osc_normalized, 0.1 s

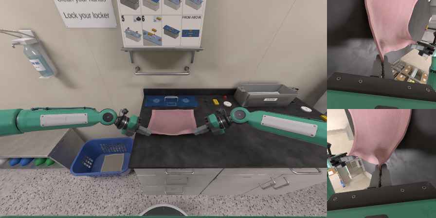R 488 -171 69, 5 78 -62, -2 -62 -79, 3. L 483 81 67, 3 -79 -61, 1 -61 79, 3. Base. Head 0 41. Camera 139 0 538, 75 0 -66, 0 -100 0

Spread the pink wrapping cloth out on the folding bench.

[-0.041, -0.003, -0.030, -0.017, 0.005, 0.011, 0.90, -0.041, 0.000, -0.030, 0.012, 0.002, -0.019, 0.89, 0.000, 0.000, 0.000, 0.000, 0.000]
